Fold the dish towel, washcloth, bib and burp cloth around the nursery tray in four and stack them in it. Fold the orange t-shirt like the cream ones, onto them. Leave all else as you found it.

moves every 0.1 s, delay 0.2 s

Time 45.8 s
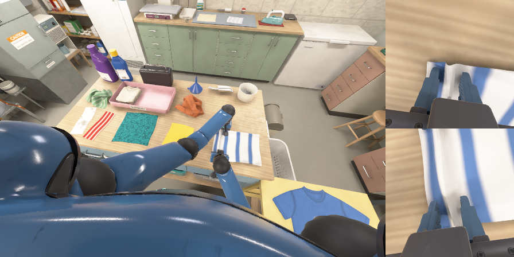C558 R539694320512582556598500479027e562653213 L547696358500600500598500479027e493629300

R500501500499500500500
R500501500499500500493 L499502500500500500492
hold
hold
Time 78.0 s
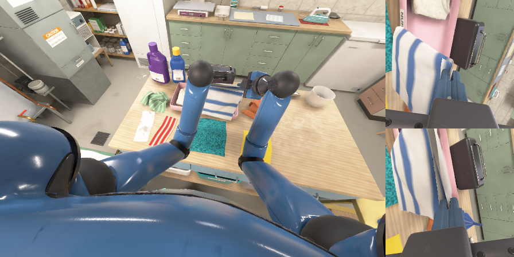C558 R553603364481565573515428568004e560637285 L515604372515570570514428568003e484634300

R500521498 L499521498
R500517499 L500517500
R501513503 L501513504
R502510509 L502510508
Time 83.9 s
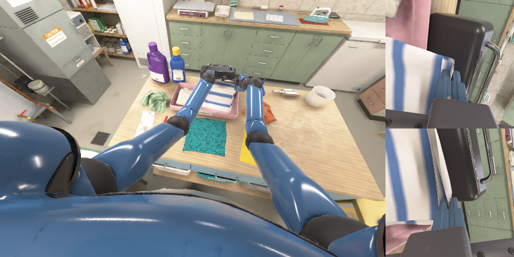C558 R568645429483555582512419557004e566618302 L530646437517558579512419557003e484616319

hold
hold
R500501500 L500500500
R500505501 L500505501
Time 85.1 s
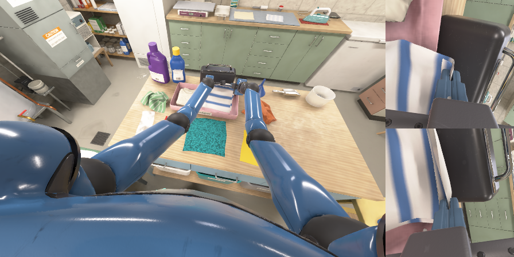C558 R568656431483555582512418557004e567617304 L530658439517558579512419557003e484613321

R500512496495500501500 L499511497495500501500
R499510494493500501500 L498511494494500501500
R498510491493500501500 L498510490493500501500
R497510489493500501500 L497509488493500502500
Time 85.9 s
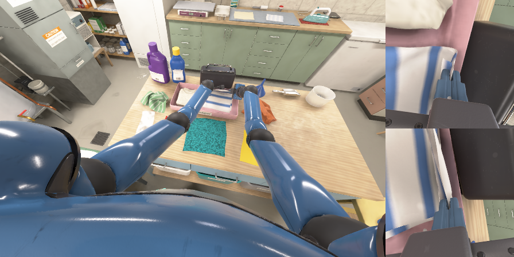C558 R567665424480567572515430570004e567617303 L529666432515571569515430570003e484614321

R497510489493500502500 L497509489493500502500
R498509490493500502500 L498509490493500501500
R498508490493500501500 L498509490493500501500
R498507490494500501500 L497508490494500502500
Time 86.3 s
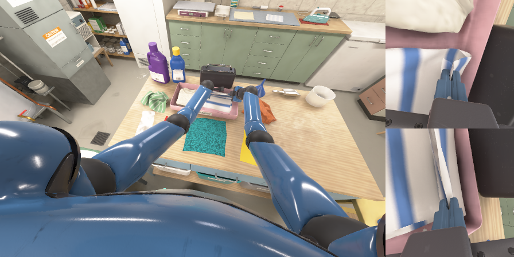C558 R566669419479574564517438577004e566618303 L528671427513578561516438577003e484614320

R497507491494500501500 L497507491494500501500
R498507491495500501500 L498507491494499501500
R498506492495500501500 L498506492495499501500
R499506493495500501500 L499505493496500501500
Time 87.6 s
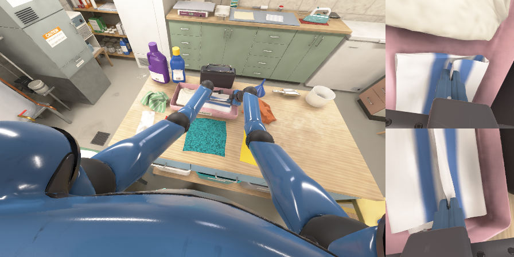C558 R564675412477582553518450585004e566618303 L526676420510587549518450585003e484613321

R500504501 L501503502
R501505502 L500505502
R501506503 L500506502
R501505502 L500505502
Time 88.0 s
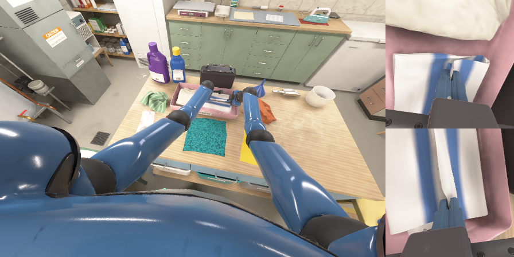C558 R564676413477582553518450585004e566616304 L526678421510587549518450585003e485610323

R500504502 L500504501
hold
hold
hold
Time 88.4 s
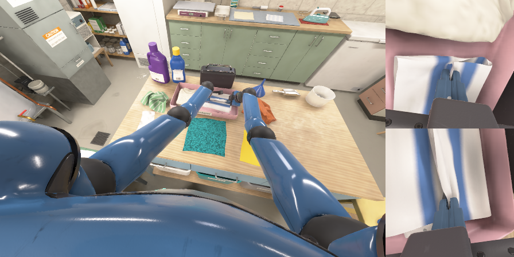C558 R565678414477581553518450585004e567614306 L526679422510587549517450585003e486607325

hold
hold
hold
R501501501
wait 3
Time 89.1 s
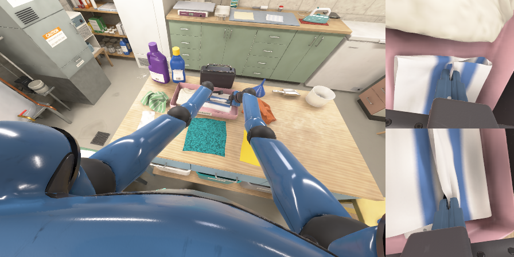C558 R565678414477581553518450585004e567613306 L526679422510587549517450585003e486607325

R500499499500500500510 L499500499499501500511
R499498498499500500518 L499499497499501500519
R499498496 L499498496499500500500
R498498495499500500525 L499497495498500501521
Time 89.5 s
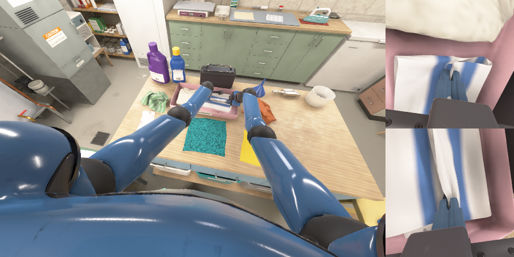C558 R565678414477582553518450585004e567614305 L526679422511587548518450585003e485609324

R498499494498500501500 L499498494498500501500
R498501494497500501509 L499499495498500500508
R499500495497500501500 L499499496497500500500
R499501495497499500500 L498500496497500501500
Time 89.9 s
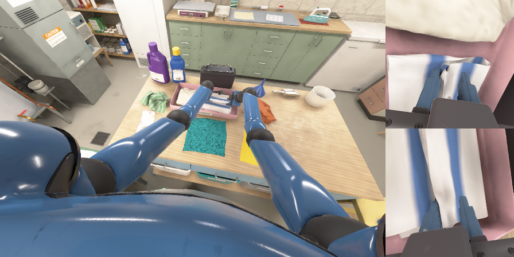C558 R564677412476583551519453586038e567616304 L526678420510588546518453586038e485612322

R499501498498500500500
R499501499 L500499499
hold
R500500499
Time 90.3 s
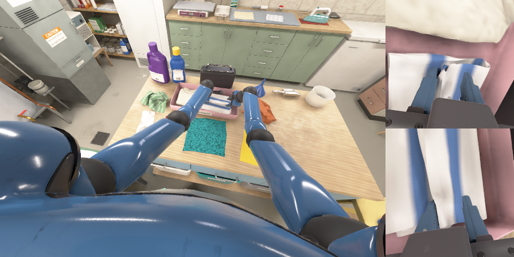C558 R564677411476584548519455587038e566616304 L525678418510589544519455588038e485612322

hold
hold
hold
hold
L500500500
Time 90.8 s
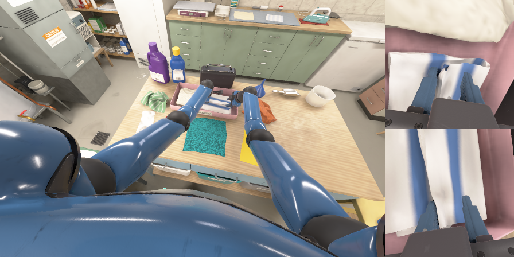C558 R564677410476584548519455587038e566617304 L525677418510589544519455587038e485612322

R500501500 L500501500
R499501499 L500501498
R499501497 L500500497
R499501495 L499500495
R498501493 L498500493
R498501492 L498500493
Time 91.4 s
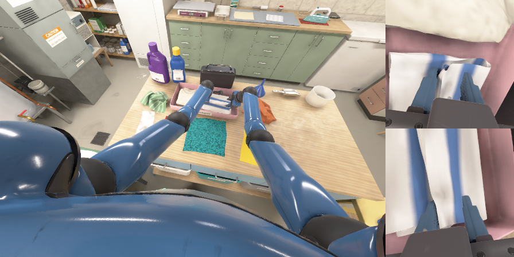C558 R564677410476584548519455587038e566619302 L525678417510589544519455587038e484614321

R498501491 L498500492
R498501492 L498500492
R498501493 L499500493
R498500495 L499500495
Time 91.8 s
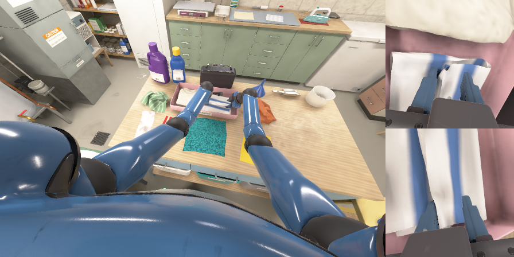C558 R563677406476584548519455587038e566623299 L525678414510589544519455587038e483620317

R499500496 L499499497
R499498498 L499497498
R499496499 L500495499
R499496499
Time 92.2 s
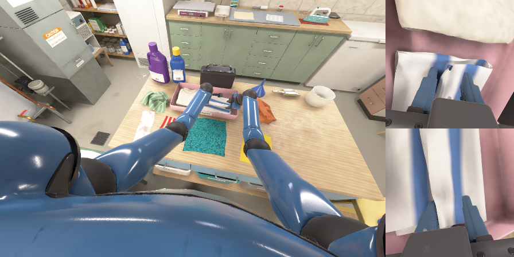C558 R562677404476584548519455587038e565625297 L524678412510589544519455587038e482622315

hold
L500499500
hold
hold
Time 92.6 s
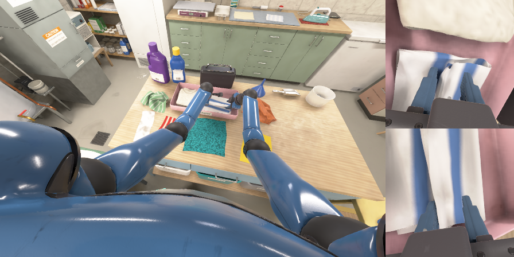C558 R562676404476584548519455587038e565626296 L524676412510589544519455587038e482622315

hold
L500499500
R500499500e501503501 Le500503500
Re501507501 Le500508500
Re500511500 L500499499e500511500
Re500513501 Le500514500
R500499500e501515501 L500499500e501516501
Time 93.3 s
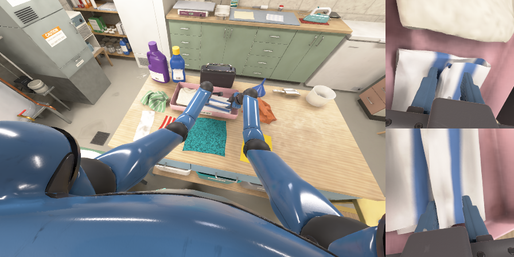C558 R562673404476584548519455587038e565626297 L524673412510589544519455587038e482622315

Re501517502 Le501517502
Re501517502 Le501517502
Re501516502 Le501516502
Re501515503 Le501515502
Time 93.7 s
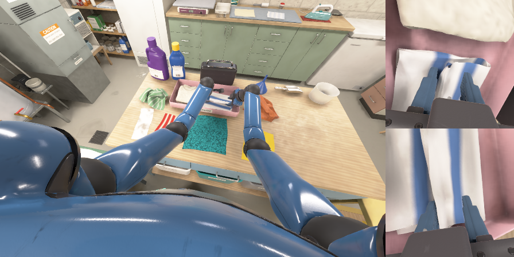C558 R562666404476584548519455587038e565626297 L524666412510589544519455587038e482623315

Re501514503 Le501514502
Re501513503 L500500500e501512502
R500500499e501510502 Le501509502
Re501507501 L500500500e501506501
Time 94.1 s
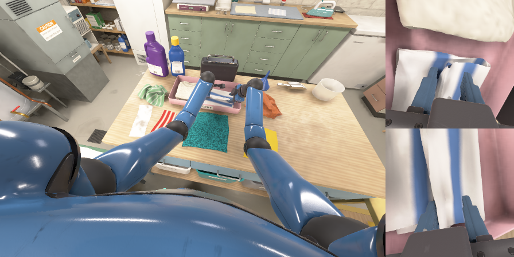C558 R562658404476584548519455587038e565624298 L524658412510589544519455587038e483621316

R500501500 Le500504501
hold
hold
hold
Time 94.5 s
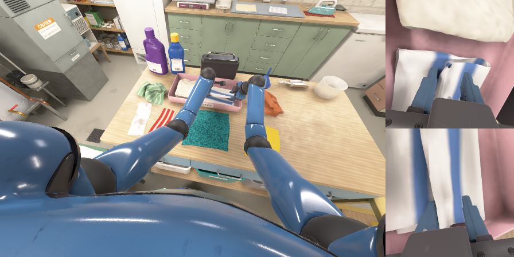C558 R562654404476584548519455587038e565623299 L524655412510589544519455587038e483620317

hold
R500500501498501502500 L500500500498499498500
R500500502495502505500 L500500500495498495500
R500499502493503506500 L500499500494498493500
R499501502492504507500 L501499500493498492500
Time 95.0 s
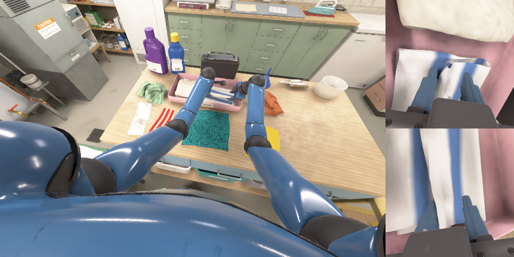C558 R562655405473585546522459589038e566621301 L524655412512591541516458589038e482618318

R499501503491505508500 L502499501492497492500
R499501502491506509500 L501498501491497491503
R499501502490506509500 L501498500490497490500
R499501502490505510500 L501498500490497490500
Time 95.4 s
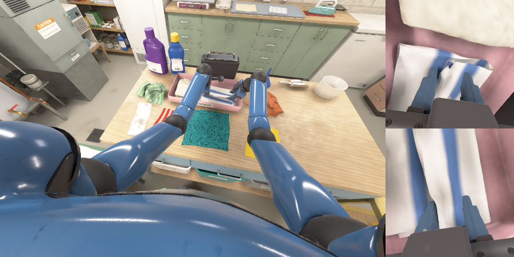C558 R562655406467587537531473591038e568613306 L525655412521592532508466594038e480614322

R499501501490505510500 L502498501491497490500
R499502500490506509500 L502498501491497490500
R499501500493504506500 L501497501491497490500
R500501499496502504500 L501497500491497490500
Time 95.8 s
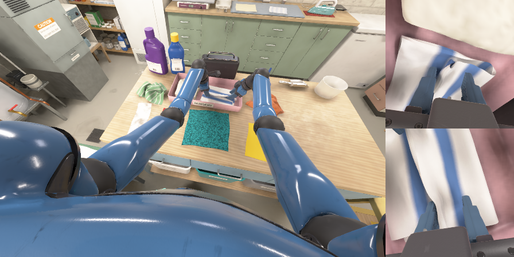C558 R561656406456586526543495590038e572597313 L526654413536592518498481598041e477608327

R500502498e503475507 L501498500492497491500
R500503498e502485505 L501498501493498492500
R500503499e499499501 L501498501493498493500
R500502499e499511499 L501498500495498495500
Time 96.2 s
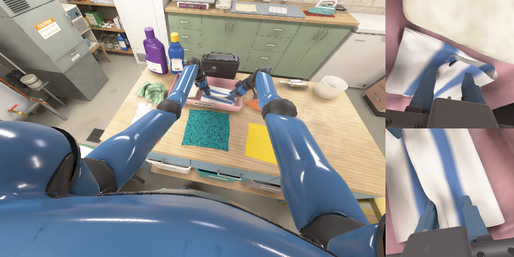C558 R561657406453585524545500589038e573586316 L526654413546588509493493600041e474601332

R500502499e499510498 L500499500497499497500
hold
L500499500
hold
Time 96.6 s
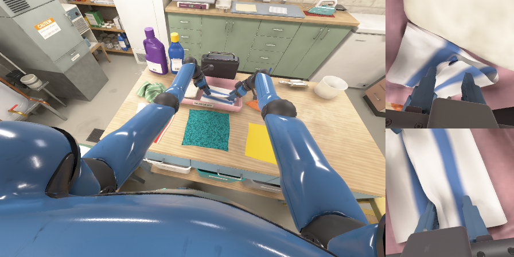C558 R561658406453585524545500589038e573589316 L526653413552585504491501600041e473597334

hold
hold
R500501499
R499502499e500497501
Re500495501
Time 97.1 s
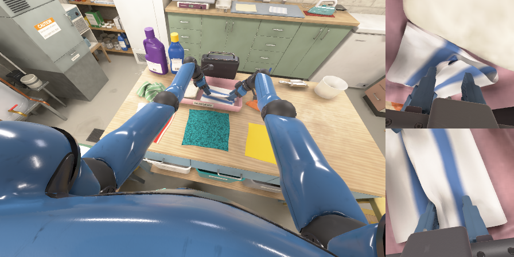C558 R561658406453585524545500589039e573590316 L526653413552585504491501600041e474597334

hold
hold
R499502498499500500507e499514495
R498502496499500500514
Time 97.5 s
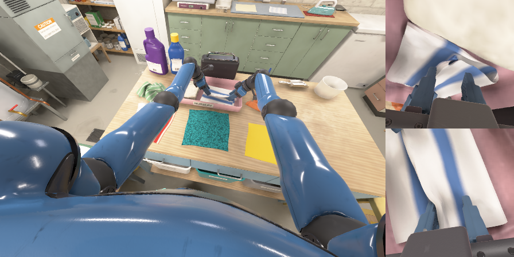C558 R561658406453585524545499589039e573589316 L526653413552585504491500600041e474597334

R498501495
R497502495500500500521 L500499500
R497502495
R497501495499500500516
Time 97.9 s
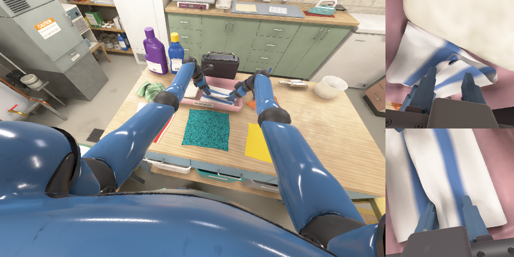C558 R560658404454585524545499589058e572599313 L526653413552585505491500600041e474597334

R498502495
R498502496500500500508
R498501496
R498501496499500501507
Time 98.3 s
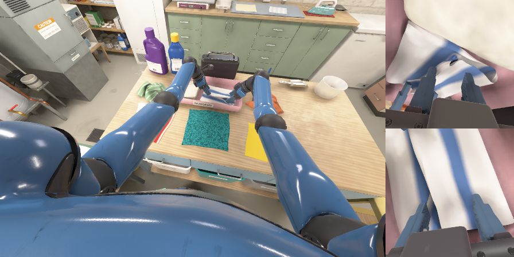C558 R560658403454585524545499589074e571604310 L526653413552585504491501600041e474597334

R497502496
R497502496500500500507
R497502495
R498501496
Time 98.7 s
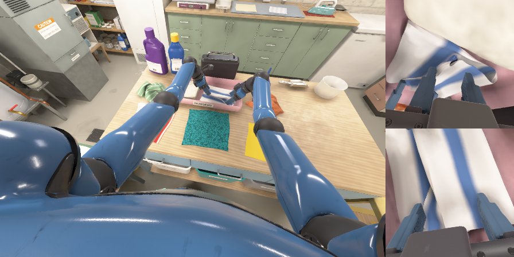C558 R559658401453585524545500589088e571607309 L526653413552585504491500600041e474597334

R498501497
hold
hold
R499498499 L500497499
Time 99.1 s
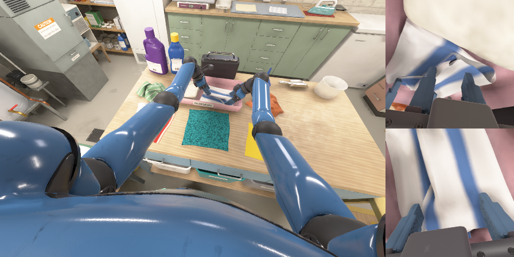C558 R558658400453585524545499589088e570609308 L526653413552585504491501600041e474597334

R499494500 L501495498
R500490500 L502494497
R500487500 L503493497
R500487499 L504494496
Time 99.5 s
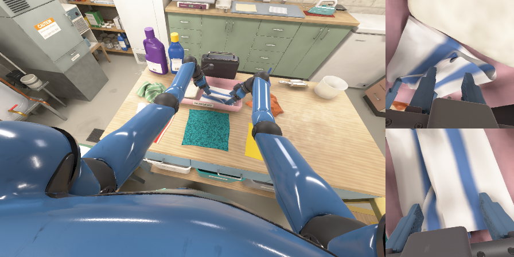C558 R558656400453585524545500589088e570609308 L527651413552585505491500600041e474599333

R500487500 L507496496500500500503
R501488499 L512498494500499500500
R502487500 L518500493500498500500
R503487498 L525501491500498500500
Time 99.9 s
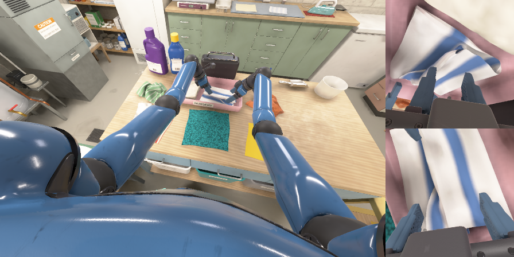C558 R559650400453585524545500589088e571609308 L530649411552585505490500599044e475601332

R505487497 L529501490500498500500
R508488496 L529502490500498500500
R509488496 L525503491500498500500
R510489496 L517503494501498500503
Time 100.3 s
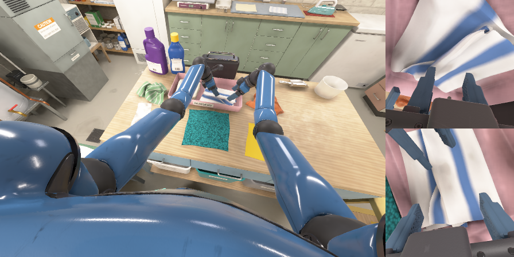C558 R561645399453585524545500589088e572608308 L542650407552585506487501599044e481602329

R511490496 L509504497
R512491495 L503506500
R512492494 L501508501
R512493494 L500510502
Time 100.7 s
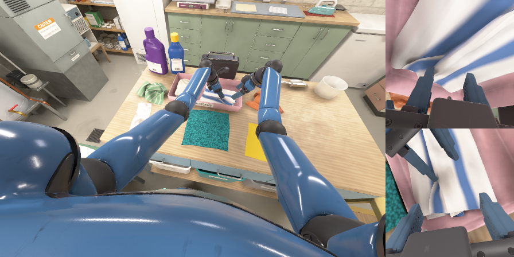C558 R567640397453585524545500589088e575608307 L547653406552585508485500599047e484602328

R512494495 L500511502
R511495496 L500511502
R509496496 L501509502
L500504501500500500497
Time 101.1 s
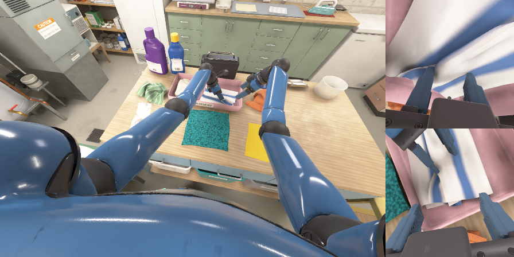C558 R571638395453585524545500589088e577608307 L547657406552585508485500599047e484599329

R501499499
L500503500
L500503500499500500509
hold
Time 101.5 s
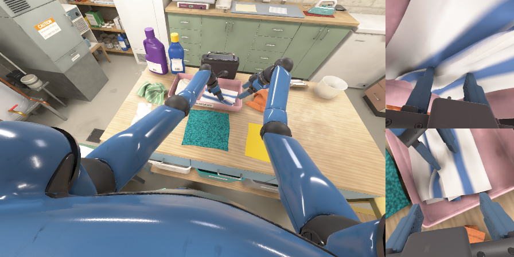C558 R572637394453585524545500589088e578608307 L547658407552585508485500599047e485597330

hold
hold
hold
hold
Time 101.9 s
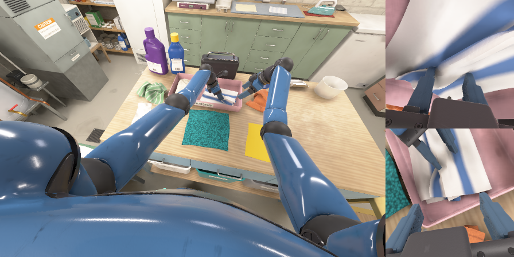C558 R572637394453585524545500589088e578608307 L547658407552585508485500599045e485596331

hold
L500503497500500500507
L500503496500500500514
L500502495
L500502495499500501506
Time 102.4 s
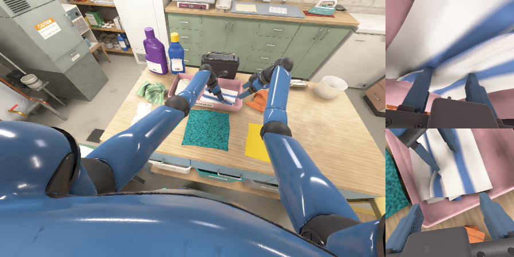C558 R572637394453585524545500589088e578608307 L547658406552585508485500599060e484600329

L500502495
L500503495499500500507
L501502495
L500502495499500500507
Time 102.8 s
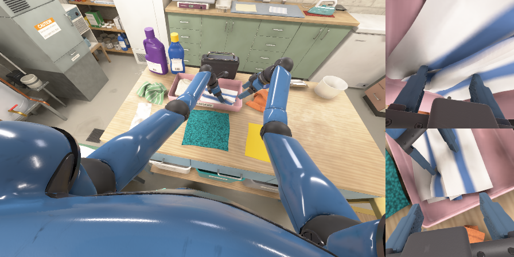C558 R572637394453585524545500589088e578608307 L548658405552585508485500599072e484603328

L500502495
L500502495500500500506
L501503495
L500502495
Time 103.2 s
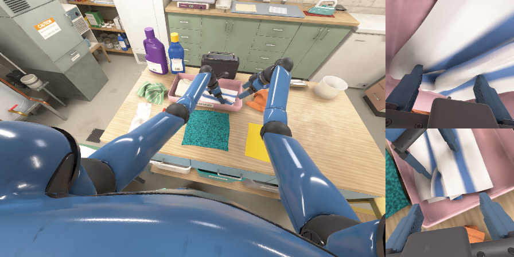C558 R572637394453585524545500589088e578608307 L548658403552585509485499599086e484607326

L500502496
hold
hold
L500495499
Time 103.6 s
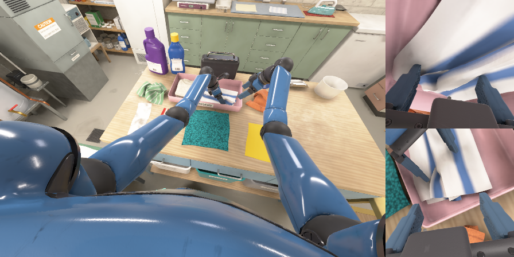C558 R572637394453585524545500589088e578608307 L548658402552585509485499599086e484608325

L500487500
L500481502
L499480501
L498482501
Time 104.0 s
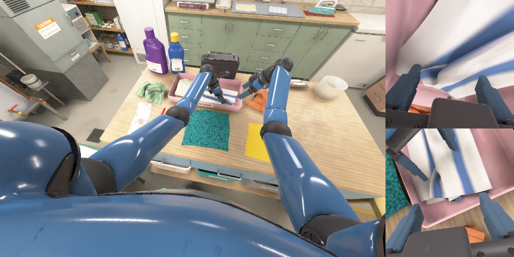C558 R572637394453585524545500589088e578608306 L548653402552585508485500599086e484607325

L496485501
L491486502
L486487503
L480489503
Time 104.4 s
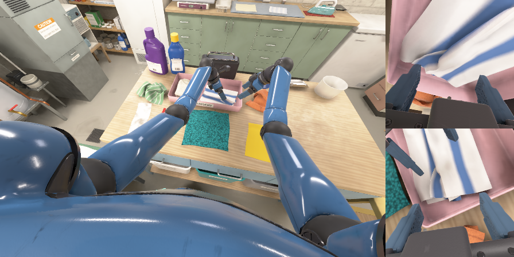C558 R572637394453585524545500589088e578608307 L546646403552585508485500599086e483606326

L476490504
L472491506
L470493506
L469495506
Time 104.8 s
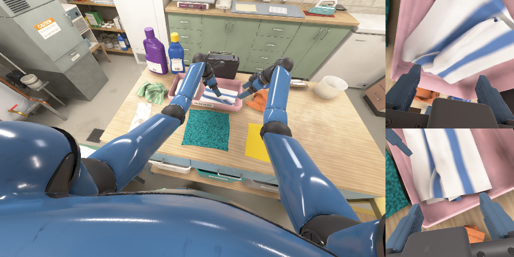C558 R572637394453585524545500589088e578608306 L536642405552585508485500599086e478608327

L469496506
L472498505
L477499504
L486499502
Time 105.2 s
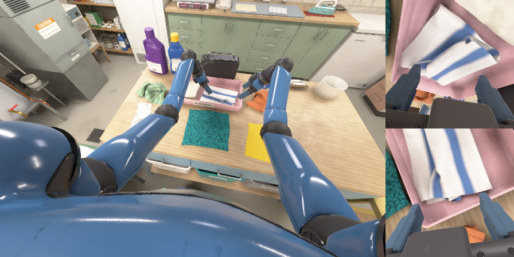C558 R572637394453585524545500589088e578608306 L522640408552585508485500599086e471610328

hold
L500500500
hold
R499500500500500500497 L501500500500500501497
